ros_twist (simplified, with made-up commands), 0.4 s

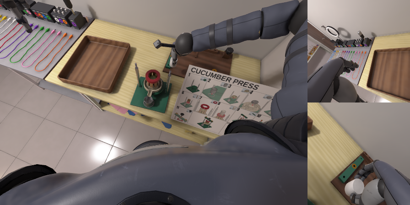R 560 -219 133, 0 0 -100, 95 -30 0, 32, tips 15 23 125, 24 70 125, 7 71 125, -10 42 56, -22 42 51. L 552 269 430, 0 0 -100, -97 -26 0, 96, tips 15 12 123, 21 -106 124, 4 -106 125, -13 -107 122, -28 -104 102. Base. Head -12 66. Camera 108 -12 661, 40 -8 -91, -21 -98 0

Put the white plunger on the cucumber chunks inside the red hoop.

right_twist: {linear: {x: -0.104, y: 0.160, z: 0.123}, angular: {x: 0.00, y: 0.00, z: 0.00}}
right_gripper: {position: 0.018}
right_thumb: {thumb_x: 0.000, thumb_y: 0.000, thumb_z: 0.000}
right_index: {index_x: 0.000, index_y: 0.000, index_z: 0.000}
right_middle: {middle_x: 0.000, middle_y: 0.000, middle_z: 0.000}
right_ring: {ring_x: 0.000, ring_y: 0.000, ring_z: 0.000}
right_little: {little_x: 0.000, little_y: 0.000, little_z: 0.000}
left_twist: {linear: {x: 0.000, y: 0.000, z: 0.000}, angular: {x: 0.00, y: 0.00, z: 0.00}}
left_gripper: {position: 0.096}
left_thumb: {thumb_x: 0.000, thumb_y: 0.000, thumb_z: 0.000}
left_index: {index_x: 0.000, index_y: 0.000, index_z: 0.000}
left_middle: {middle_x: 0.000, middle_y: 0.000, middle_z: 0.000}
left_ring: {ring_x: 0.000, ring_y: 0.000, ring_z: 0.000}
left_little: {little_x: 0.000, little_y: 0.000, little_z: 0.000}
cmd_vel: {linear: {x: 0.000, y: 0.000}, angular: {z: 0.000}}
head: {pan: 0.00, tilt: 0.00}
